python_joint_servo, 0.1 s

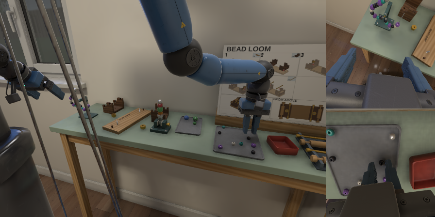R joints 70 16 68 0 -84 -54, 236 -635 865, 0 0 -100, -27 -96 0, 21. L joints -21 -33 130 -7 -54 11, 372 127 1008, 67 -15 -73, -22 -98 0, 94. Torso joints 831. Base. Camera -312 -246 1197, 92 -10 -37, -11 -99 -2
right.servo_j([1.216, 0.280, 1.192, 0.003, -1.474, -0.942])
right.gripper.move(0.021)
left.servo_j([-0.369, -0.576, 2.264, -0.123, -0.943, 0.185])
left.gripper.move(0.094)
torso.move(0.831)
base.move(0.000, 0.000, 0.000)

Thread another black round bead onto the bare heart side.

right.servo_j([1.216, 0.289, 1.141, 0.003, -1.431, -0.942])
